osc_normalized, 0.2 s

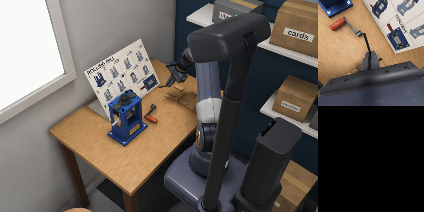R 545 -284 128, 37 29 -88, 92 -24 31, 5. Base. Camera -315 681 1171, 51 -52 -68, -72 -69 0

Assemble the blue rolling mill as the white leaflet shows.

[0.010, -0.204, -0.148, -0.161, -0.104, 0.126, 1.00, 0.000, 0.000, 0.000]
